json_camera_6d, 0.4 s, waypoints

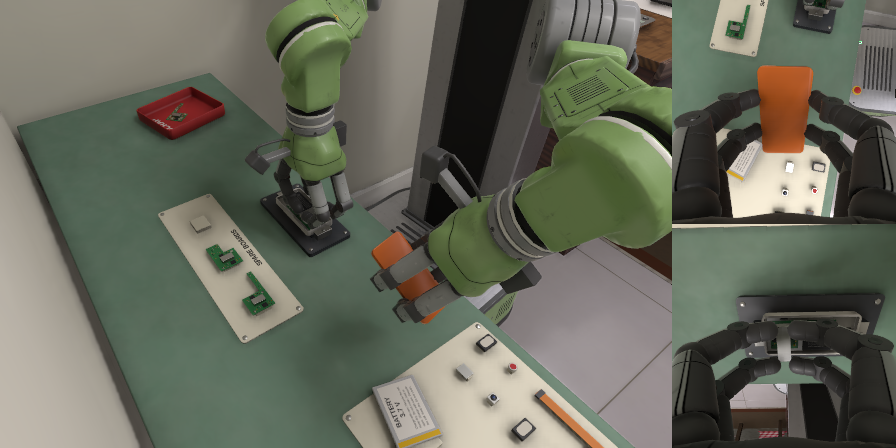R -34 -16 702, -1 73 69, -59 -56 58, 7, tips 18 -12 130, 18 11 130, -18 12 130, -18 -11 131. L 81 54 502, -40 35 85, 70 -48 53, 40, tips 18 28 147, 18 -28 146, -18 -28 146, -18 28 146. Base. Camera 503, 1 -73 -69
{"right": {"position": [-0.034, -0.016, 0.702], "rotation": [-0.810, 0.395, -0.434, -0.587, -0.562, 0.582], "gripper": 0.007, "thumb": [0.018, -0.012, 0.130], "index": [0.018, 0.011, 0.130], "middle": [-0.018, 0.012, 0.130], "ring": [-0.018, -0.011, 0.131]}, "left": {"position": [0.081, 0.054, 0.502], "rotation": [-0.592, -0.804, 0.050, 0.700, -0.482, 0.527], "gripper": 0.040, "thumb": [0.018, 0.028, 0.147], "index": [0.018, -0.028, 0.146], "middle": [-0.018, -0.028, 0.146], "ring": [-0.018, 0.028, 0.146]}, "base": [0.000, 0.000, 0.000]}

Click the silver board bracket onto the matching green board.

{"right": {"position": [-0.034, -0.014, 0.705], "rotation": [-0.812, 0.395, -0.429, -0.583, -0.562, 0.587], "gripper": 0.000, "thumb": [0.018, -0.005, 0.126], "index": [0.018, 0.000, 0.123], "middle": [-0.018, 0.000, 0.124], "ring": [-0.018, 0.001, 0.124]}, "left": {"position": [0.081, 0.054, 0.502], "rotation": [-0.592, -0.805, 0.050, 0.700, -0.482, 0.528], "gripper": 0.025, "thumb": [0.018, 0.015, 0.143], "index": [0.019, -0.007, 0.139], "middle": [-0.017, -0.008, 0.140], "ring": [-0.017, 0.009, 0.140]}, "base": [0.000, 0.000, 0.000]}
